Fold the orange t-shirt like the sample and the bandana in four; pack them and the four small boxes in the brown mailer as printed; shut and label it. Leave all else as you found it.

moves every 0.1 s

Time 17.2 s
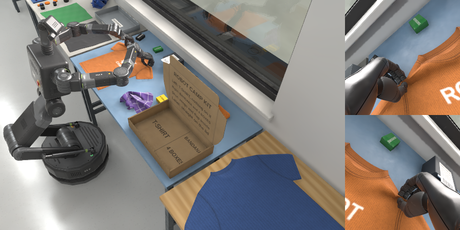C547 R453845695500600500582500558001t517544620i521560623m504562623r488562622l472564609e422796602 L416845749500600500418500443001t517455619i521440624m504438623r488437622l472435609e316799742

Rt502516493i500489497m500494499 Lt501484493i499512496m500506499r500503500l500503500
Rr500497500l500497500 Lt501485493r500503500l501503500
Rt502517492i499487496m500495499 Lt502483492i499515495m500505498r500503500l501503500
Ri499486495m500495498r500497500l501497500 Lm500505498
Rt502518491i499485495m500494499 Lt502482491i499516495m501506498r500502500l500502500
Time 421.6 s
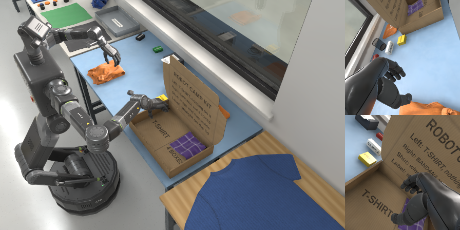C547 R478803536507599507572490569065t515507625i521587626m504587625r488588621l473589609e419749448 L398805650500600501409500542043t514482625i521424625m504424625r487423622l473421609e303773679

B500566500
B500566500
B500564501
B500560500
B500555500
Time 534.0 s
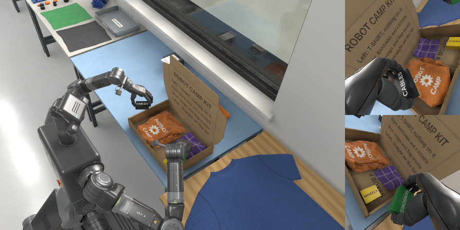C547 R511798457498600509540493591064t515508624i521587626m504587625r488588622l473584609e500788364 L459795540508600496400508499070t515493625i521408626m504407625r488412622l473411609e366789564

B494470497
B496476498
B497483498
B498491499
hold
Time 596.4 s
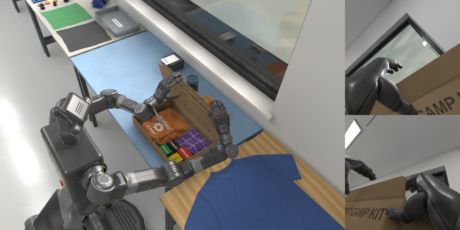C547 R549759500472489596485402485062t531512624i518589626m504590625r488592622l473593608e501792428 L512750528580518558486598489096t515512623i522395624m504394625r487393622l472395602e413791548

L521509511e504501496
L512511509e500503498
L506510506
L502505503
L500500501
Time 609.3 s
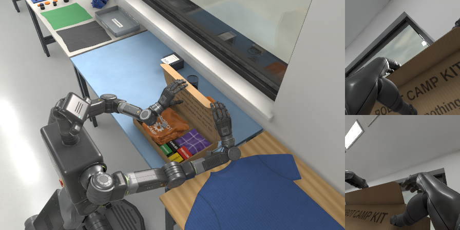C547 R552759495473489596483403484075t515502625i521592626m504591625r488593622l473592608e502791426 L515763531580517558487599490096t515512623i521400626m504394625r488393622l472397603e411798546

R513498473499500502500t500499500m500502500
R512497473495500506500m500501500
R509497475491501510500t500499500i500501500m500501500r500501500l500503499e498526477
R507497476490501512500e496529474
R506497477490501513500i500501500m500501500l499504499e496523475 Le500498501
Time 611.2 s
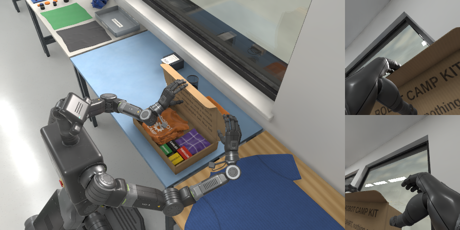C547 R559758473477510597522404515079t515499625i521594626m504594625r488595622l473593608e501807402 L516763531580517558487599490096t515512623i521400626m504394625r488393622l472397603e411797546

hold
hold
hold
L500506501
L500509501i501509502
L500512501
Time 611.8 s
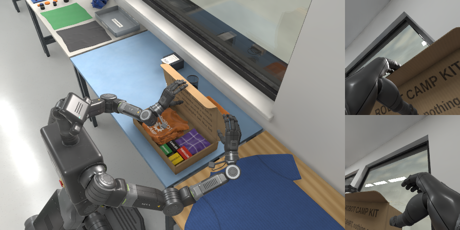C547 R559758474477510597522404515079t515499625i521594626m504594625r488595622l473593608e501807402 L516764531580517558487599490096t515512623i521400626m504394625r488393622l472397603e411798546

L500513501
L500514501i500509502
L500514501
L501515502
L501514502
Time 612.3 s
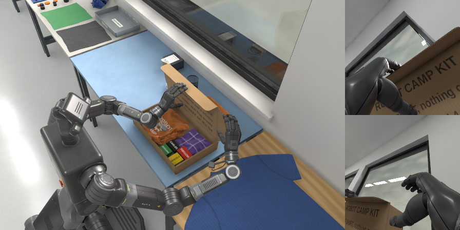C547 R559758474477510597522404515079t515499625i521594626m504594625r488595622l473593608e501807402 L516769531580517558487599490096t515512623i521399626m504394625r488393622l472397603e409801545

L501514501e499502500
L501514501
L501513502
L501513502
L501512501
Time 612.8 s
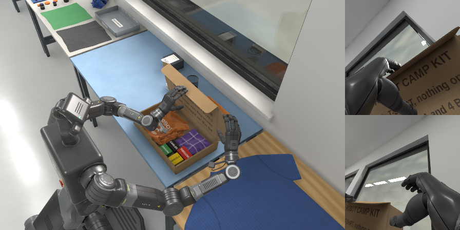C547 R559758474477510597522404515079t515499625i521594626m504594625r488595622l473593608e501807402 L516774531580516558487599490096t515512623i521396625m504393625r488393622l472397603e409802545

L500511501i499513503
hold
hold
hold
hold
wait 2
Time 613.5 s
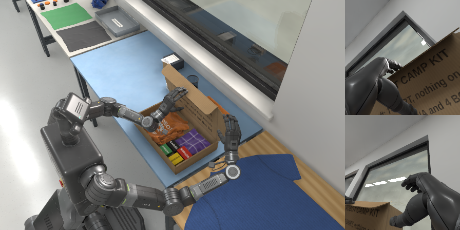C547 R559758474477510597522404515079t515499625i521594626m504594625r488595622l473593608e501807402 L516776531580516558487599490096t515512623i521396625m504393625r488393622l472397603e408803544

Lm500502501
hold
hold
Lm499502500
hold
hold
Li500513503m500502500
hold
hold
hold
hold
hold
hold
Lm501502500
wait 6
Lm500501501
hold
hold
Lm499502500
hold
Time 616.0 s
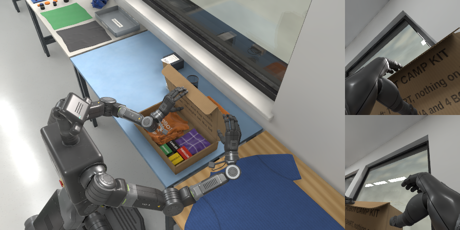C547 R559758474477510597522404515079t515499625i521594626m504594625r488595622l473593608e501807402 L516776531580516558487599490096t515512623i521396625m504394626r488393622l472397603e408803544

hold
hold
hold
hold
Lm500501500
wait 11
Lm501501501
hold
L500503501
Lm500501500
hold
hold
hold
hold
hold
Lm499501500
hold
hold
hold
Li499512503m500501500
hold
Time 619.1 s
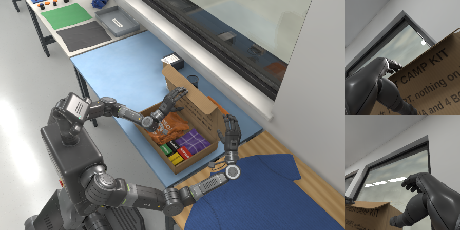C547 R559758474477510597522404515079t515499625i521594626m504594625r488595622l473593608e501807402 L516776531580516558487599490096t515512623i521396625m504394625r488393622l472397603e408803544

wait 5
Li500512503
Lm501501500
hold
hold
L500501501
L500497501i500512502
L499494501
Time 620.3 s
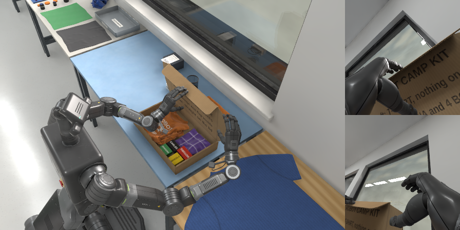C547 R559758474477510597522404515079t515499625i521594626m504594625r488595622l473593608e501807402 L517775531580517558487599490096t515512623i521400626m505395625r488393622l472397603e409803544

L499492501i500509502m499499500
L499491501i500509502
L499490500i500508502
L499490500
L499491501
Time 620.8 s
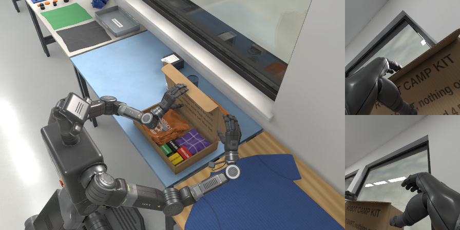C547 R559758474477510597522404515079t515499625i521594626m504594625r488595622l473593608e501807402 L517770531580517558486599490096t515512623i521403627m504394625r488393622l472397603e410801545

L499493501
Li500504500
Li500503500
L498500500
Li500502501
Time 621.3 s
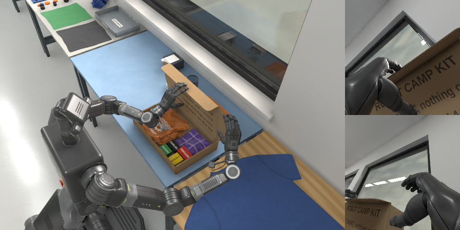C547 R559758474477510597522404515079t515499625i521594626m504594625r488595622l473593608e501807402 L517768531580517558486598490096t515512623i521403626m504394625r488393622l472397603e410800545

Li500503501
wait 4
Li500503500
hold
hold
Li499506502
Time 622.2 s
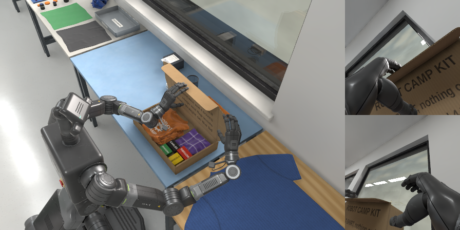C547 R559758474477510597522404515079t515499625i521594626m504594625r488595622l473593608e501807402 L517769531580517558486598490096t515512623i521402626m504394625r488393622l472397603e410800545

hold
hold
Li500504500
Li500502500
Li500500499
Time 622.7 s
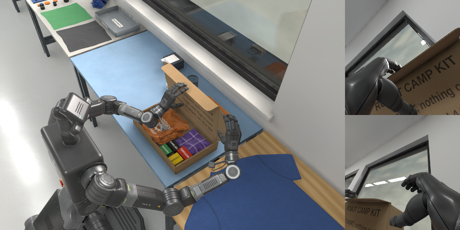C547 R559759474477510597522404515079t515499625i521594626m504594625r488595622l473593608e501807402 L517769531580517558486598490096t515512623i521402626m504394625r488393622l472397603e410800545

Li500501500
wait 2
Li500505501
hold
Li500506501
Li500506502
Li500506502
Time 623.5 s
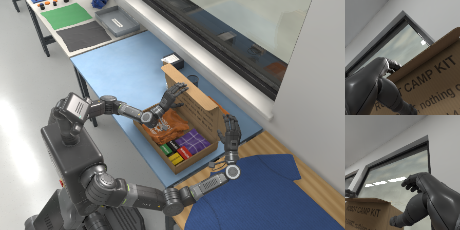C547 R559758474477510597522404515079t515499625i521594626m504594625r488595622l473593608e501807402 L517768531580517558486598490096t515512623i521401626m504394625r488393622l472397603e410800545

Li500507502
hold
hold
Li500504500
Li500503500
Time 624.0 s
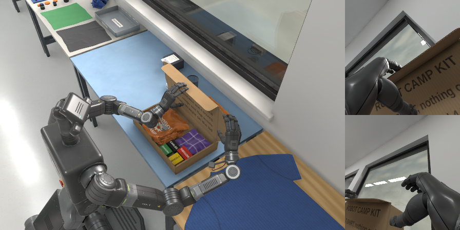C547 R559758474477510597522404515079t515499625i521594626m504594625r488595622l473593608e501807402 L516768531580517558486598490096t515512623i521403626m504394625r488393622l472397603e410800545

hold
hold
hold
hold
Li499504501
hold
Li499505501
Li500505501
Li500506501
Li500505501
hold
hold
hold
hold
hold
Li500505501
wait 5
L499504501e500499501
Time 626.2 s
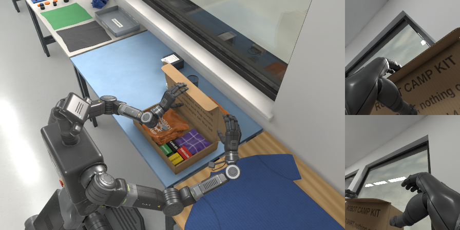C547 R559758474477510597522404515079t515499625i521594626m504594625r488595622l473593608e501807402 L517769531580517558486598490096t515512623i521402626m504394625r488393622l472397603e410800545

L499509501e499501500
L499512501i500506501e498504499
L500513501i500508502e498505498
L501514502
L502514502i500510502
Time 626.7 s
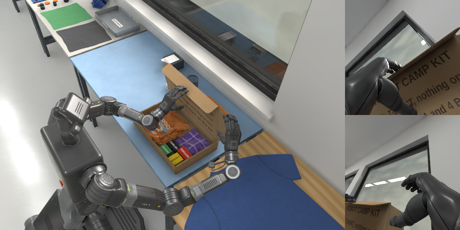C547 R559758474477510597522404515079t515499625i521594626m504594625r488595622l473593608e501807402 L517774532580517558487599490096t515512623i521397625m504394625r488393622l472397603e409802545

L502513503
L503512503
L503511503
L503510503
hold
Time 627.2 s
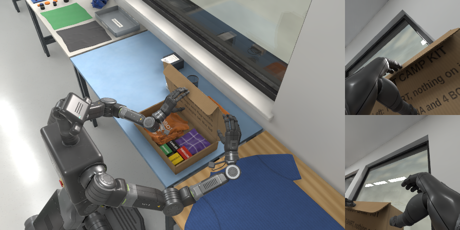C547 R559758474477510597522404515079t515499625i521594626m504594625r488595622l473593608e501807402 L518778533580516558487599490096t515512623i521396624m504393625r488393622l472397603e409804544

L500505502m501501500
L500504501m501502500
hold
hold
hold
Lm499500500
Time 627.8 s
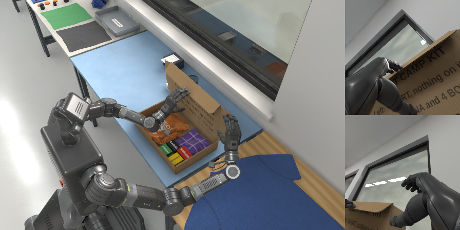C547 R559758474477510597522404515079t515499625i521594626m504594625r488595622l473593608e501807402 L519779533580517558487599490096t515512623i521398625m504394625r488393622l472397603e409804544

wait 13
L499501501
L498498500
L497495499
L496490499i499510502
L495487498
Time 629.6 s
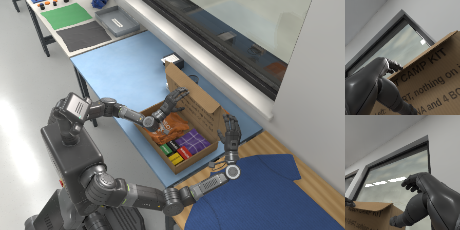C547 R559758474477510597522404515079t515499625i521594626m504594625r488595622l473593608e501807402 L518777532580517558486599490096t515512623i521402626m504394625r488393622l472397603e409803544

L494483497i499508502e502492504
L493481497e502491505
L489481496i500505501e499493504
L484482494i500503500e496496504
L477485493i500500499e493498506
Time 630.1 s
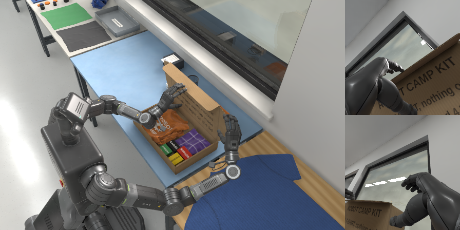C547 R559758474477510597522404515079t515499625i521594626m504594625r488595622l473593608e501807402 L513768530580518558486598490096t515512623i520407627m504394625r488393622l472397603e408800546

L472489493e489500507
L472493495i500492498e487502507
L476496497i501491499e488502506
L486499499i501492499
Li500494498
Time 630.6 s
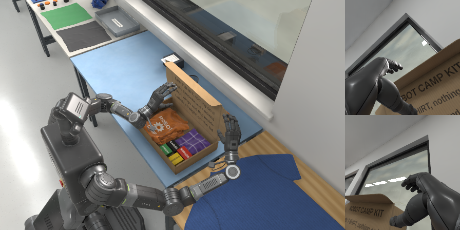C547 R559758474477510597522404515079t515499625i521594626m504594625r488595622l473593608e501807402 L501765527580518558486598490096t515512623i521397625m504394625r488393622l472397603e403801550

L498499500i500497499
hold
hold
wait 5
L499499500
hold
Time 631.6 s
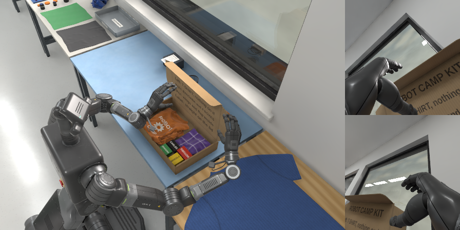C547 R559758474477510597522404515079t515499625i521594626m504594625r488595622l473593608e501807402 L501765527580518558486598490096t515512623i521395624m504394625r488393622l472397603e403801550

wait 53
Rm500501500
R498499500497499502500 L497499502498500499500
R498499499495499503500 L496500504497500498500
R497499497492499505500 L494500506495500497500
R497500497489498507500t500499500i500501500r500501500 L493500507493500496500
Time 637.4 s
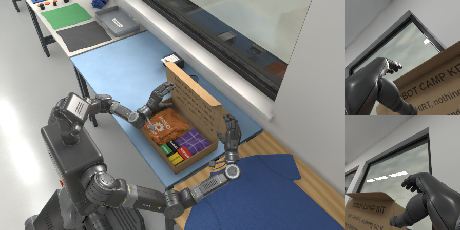C547 R559759473475518595527407525080t515499625i521594626m504595625r488595622l473593608e501807399 L500765529580518557489598484096t515512623i521395624m504394625r488393622l472397603e402802549

R497502497486498508500 L492500509492500495500
R497502496485497509500 L492501510491501495500t500499501i500501500m500501500r500501500l500499500
R497501497485497509500 L491500511491501495500t500500501i500499500m501500500l500499499
R496502498485497509500m500501500l499503499 L491501511491500495500e493503502
R496503497485498509500 L491501512491500495500i500497499
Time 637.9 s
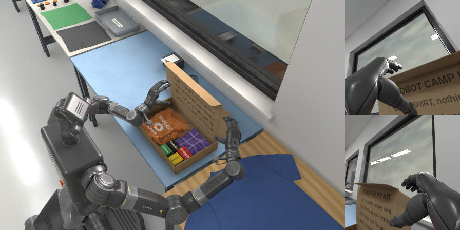C547 R557762471465538586540423550081t515498625i521595626m504595625r488595622l472594607e505800390 L496766534583520553498595468096t515512623i521396625m504395625r488394622l472396602e398805550

R496503497485499509500t500499500i500501500m500501500r500501500l500503499e506484483 L492501511491500495500l500501501
R495504498486502509500l500502499 L492501511491500495500
R495505497486505510500i500501500m500501500r500502500 L492501512490501495500l500500501
R494507497486506510500 L491501512490501495500
R494506498486506510500t500499500i500501500m500501500l500502499 L491501512491500495500i500499500
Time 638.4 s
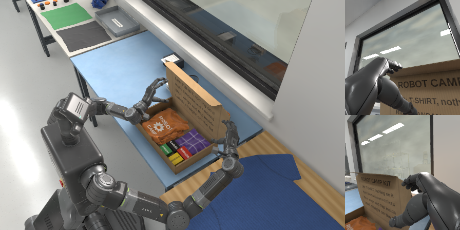C547 R555766469462552576556447564084t515497625i521596626m504596625r487597622l473595607e506794380 L493768540585521548505587452096t515512623i521396625m505395625r488394622l473398603e394807550

R494506499486506510500m500501500 L492501512491500495500
R495506498487506510500i500501500m500502500r500501500l500503499 L492501513491500495500t500499500e493501501
R495505498488508509500 L492501513491500495500e492501502
R494504498489511508500t500499500i500501500l499503499 L492501513491500495500i500501500m499501500r500501500e492502501
R493504499491512507500 L492501513491500495500e492503501
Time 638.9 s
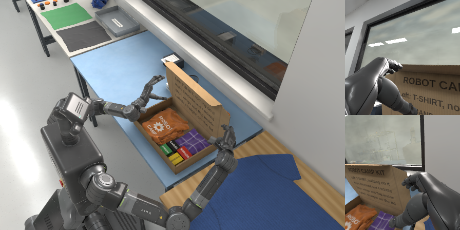C547 R553770468463562569573473563087t514496624i521598626m504598625r487598622l472599605e507789373 L489769547587521544513577438096t515511623i521396625m504395625r488395622l473398604e390809550

R493503499492513507500t500499500i500501500m500501500r500501500 L491501513491500494500
R494503500491514508500 L492501513490501494500
R494502500491514508500t501499500i500501500m500501500r500502500l500502499 L492501513491501495500
R494503501493515507500m500501500 L492501514491500495500
R495503501494515505500t500499500i500501500m500501500 L492502514491500495500
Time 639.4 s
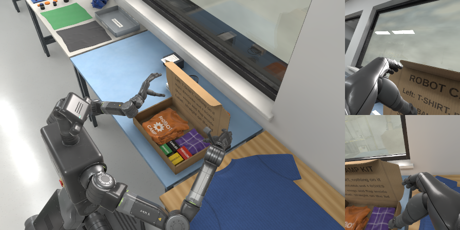C547 R551773468473567569590492543090t515494624i521599626m504599625r487600622l472600605e506784367 L486770554590519540519564425096t515511623i521396624m504395625r488395622l473398604e385811550

R495503502497516504500t500499500m500501500 L492502515491500495500
R495503502499517503500t500499500i500501500m500502500r500501500 L491502516491500495500e490499504
R495503502500518503500t500499500m500501500 L491502518490500495500
R494503503500518502500t500499500i500501500m500501500r500502500l500501499 L491502520491501495500
R494502504501517502500m500501500 L491503521491501495500
